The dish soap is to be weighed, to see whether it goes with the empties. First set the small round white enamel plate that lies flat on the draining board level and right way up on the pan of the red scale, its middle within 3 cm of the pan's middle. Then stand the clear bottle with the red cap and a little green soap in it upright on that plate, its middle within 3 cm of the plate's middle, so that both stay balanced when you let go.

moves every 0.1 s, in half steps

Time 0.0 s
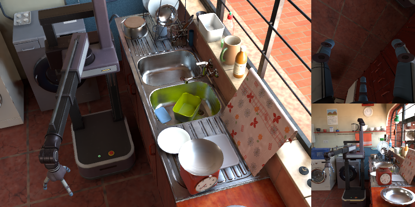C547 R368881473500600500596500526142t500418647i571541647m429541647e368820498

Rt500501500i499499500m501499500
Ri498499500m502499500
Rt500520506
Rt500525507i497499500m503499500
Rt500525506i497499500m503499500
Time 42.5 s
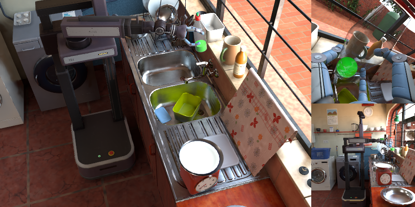C547 R555802671597526495495498400076t500441646i532519646m463520646e471786677

R443518370500524510500
R449518367500524510500
R452518366500524510500
R458516363500524510500
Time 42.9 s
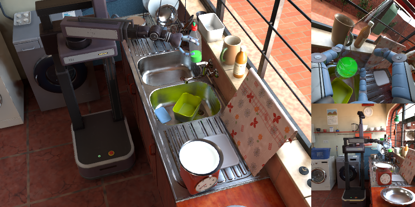C547 R546805650594531483483498401076t500441646i532519646m463520646e465786666

R460516363500524510500
R464516362499524508500
R468514361499524508500
R470514361499524508500
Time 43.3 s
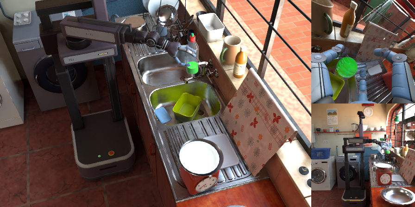C547 R541808628589535471471497404076t500441646i532519646m463520646e462786654

R473512358499522508500
R475512358499522506500
R477510358501522506500
R481508357501522504500
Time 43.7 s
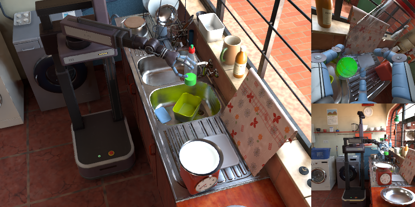C547 R537810605584538461460495409076t500441646i532519646m463520646e462786641

R486506358501522504500
R490506358501520504500
R494504357501520504500
R497502356500518502500
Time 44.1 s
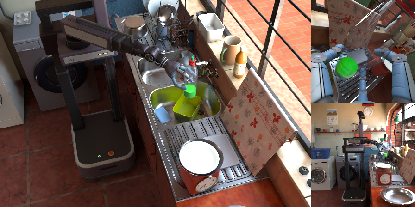C547 R535811582578540453450495413076t500441646i532519646m463520646e465786626

R503500355500518502500
R506500357500518500500
R508500357500518500500
R506500357500518500500
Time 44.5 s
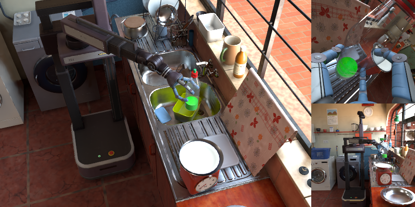C547 R536811562574540446443495418076t500441646i532519646m463520646e470786609

R506498357498516500500
R505498355500516500500
R505498355500514500500
R508500357500514500500
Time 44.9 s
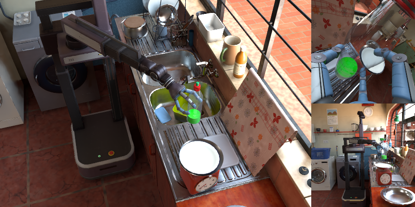C547 R537811535569540439436495424076t500441646i532519646m463520646e475787592

R508500357500514500500
R508498357500514500500
R508498357500512500500
R506498357500512500500
